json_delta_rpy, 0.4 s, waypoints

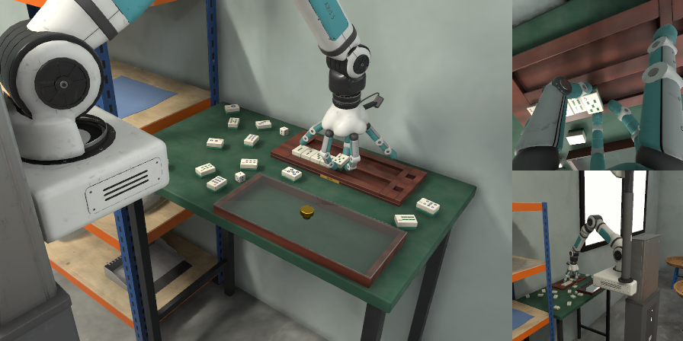R 655 -110 42, 12 0 -99, -92 -38 -11, 39, tips 0 -28 146, 107 -35 134, 15 21 146, -17 23 146, -107 -35 134. Base. Camera -209 -632 612, 63 58 -52, 68 -73 1

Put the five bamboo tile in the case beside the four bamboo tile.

{"arm": {"position": {"x": -2.0, "y": 0.6, "z": -6.2}, "rotation": {"roll": -0.4, "pitch": 2.9, "yaw": 0.0}, "grip": 0.23, "thumb": {"thumb_x": 0.0, "thumb_y": 1.7, "thumb_z": -0.8}, "index": {"index_x": 2.4, "index_y": -1.2, "index_z": -2.1}, "middle": {"middle_x": 0.1, "middle_y": 0.1, "middle_z": 0.0}, "ring": {"ring_x": 1.0, "ring_y": -2.0, "ring_z": -1.0}, "little": {"little_x": -0.5, "little_y": -0.2, "little_z": -0.1}}}
